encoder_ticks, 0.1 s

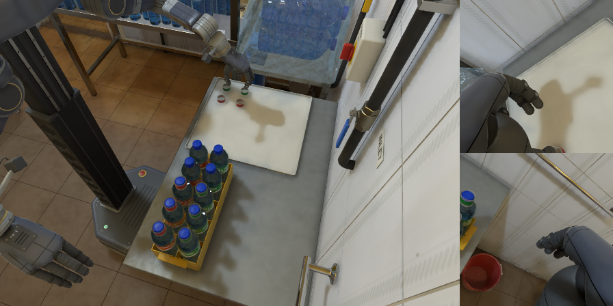R joints 88 63 -50 108 69 -97 2, 400 -430 358, 0 0 -100, 100 0 0, 96, tips 15 -12 123, 21 106 124, 4 106 125, -13 107 122, -28 104 102. L joints 84 62 -94 109 39 -66 40, 466 342 189, 0 -1 -100, -98 -20 0, 50, tips 14 -14 124, 24 -79 126, 6 -79 125, -10 -40 66, -21 -39 59. Torso joints 730. Base. Camera 790 -457 995, -23 51 -83, 92 40 -1
3051,2769,1483,3282,2833,947,2069,96,15,-12,123,21,106,124,4,106,125,-13,107,122,-28,104,102,3008,2749,975,3290,2494,1303,2502,50,14,-14,124,24,-79,126,6,-79,125,-10,-40,66,-21,-39,59,730,0,0,2048

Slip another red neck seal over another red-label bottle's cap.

3051,2769,1483,3282,2833,947,2069,96,15,-12,123,21,106,124,4,106,125,-13,107,122,-28,104,102,3064,2713,933,3237,2454,1361,2487,50,15,-14,124,24,-80,126,6,-79,125,-10,-40,65,-21,-39,59,730,0,0,2048
